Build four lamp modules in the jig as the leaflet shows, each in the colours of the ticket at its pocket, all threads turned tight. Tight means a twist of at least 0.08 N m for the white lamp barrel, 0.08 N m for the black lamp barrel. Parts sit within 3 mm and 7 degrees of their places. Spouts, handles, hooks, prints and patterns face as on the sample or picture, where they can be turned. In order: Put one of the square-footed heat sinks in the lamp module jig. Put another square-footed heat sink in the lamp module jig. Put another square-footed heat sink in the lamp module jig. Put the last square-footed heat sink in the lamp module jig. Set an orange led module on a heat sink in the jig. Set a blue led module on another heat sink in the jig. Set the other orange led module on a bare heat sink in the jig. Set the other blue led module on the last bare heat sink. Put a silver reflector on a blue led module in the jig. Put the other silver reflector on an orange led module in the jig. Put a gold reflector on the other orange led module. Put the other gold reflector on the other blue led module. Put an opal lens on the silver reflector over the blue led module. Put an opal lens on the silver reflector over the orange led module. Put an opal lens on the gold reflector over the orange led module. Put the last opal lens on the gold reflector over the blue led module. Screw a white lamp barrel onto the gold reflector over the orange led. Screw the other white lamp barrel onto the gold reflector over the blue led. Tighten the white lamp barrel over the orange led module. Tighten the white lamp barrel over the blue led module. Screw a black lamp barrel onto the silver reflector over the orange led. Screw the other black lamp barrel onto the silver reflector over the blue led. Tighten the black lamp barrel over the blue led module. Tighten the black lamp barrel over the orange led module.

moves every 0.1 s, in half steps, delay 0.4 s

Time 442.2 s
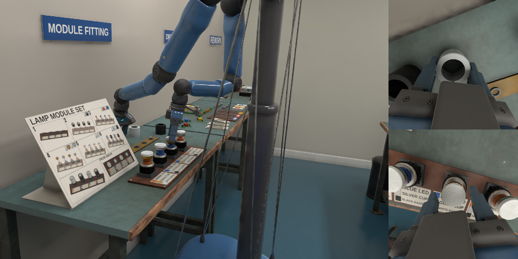C515 R479608605483598498490500599062e550549659 L410624648484597520576500565059e472532587

L500448500
L503432495500496500500
L514436476498482499500
L527450453496464495500
L540462431493446492500
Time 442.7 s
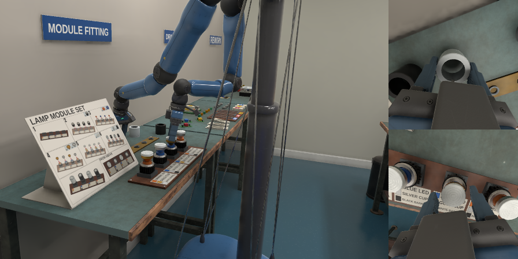C515 R479608605483598498490500599062e550549659 L410620648484597520576500565058e475535585

L549470415491434488500
L556476408493428484500
R500498500 L556478408494426483500
R500484500500504500500 L558480409497426482500
